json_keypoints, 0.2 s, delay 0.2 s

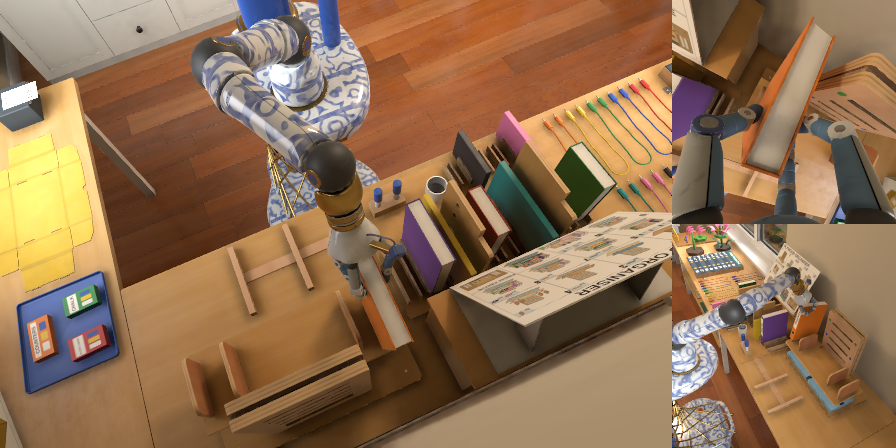R 700 -86 350, 47 -1 -88, 2 -100 3, 25, tips 0 -34 147, 9 11 142, -9 10 141. Base. Camera 929 -170 1129, -42 9 -90, 39 92 -9
{"arm": {"points": [643.8, -84.4, 455.7, 700.0, -63.4, 349.4, 700.9, -108.7, 350.6], "thumb": [0.0, -34.1, 146.7], "index": [9.4, 10.8, 141.9], "middle": [-8.6, 10.4, 141.2]}, "base": [0.0, 0.0, 0.000]}

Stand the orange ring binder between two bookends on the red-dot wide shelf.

{"arm": {"points": [639.8, -83.7, 442.8, 696.6, -70.2, 336.9, 697.1, -100.3, 337.6], "thumb": [0.0, -4.1, 133.8], "index": [12.3, -7.2, 137.9], "middle": [-11.5, -6.6, 137.5]}, "base": [0.0, -0.2, 0.000]}
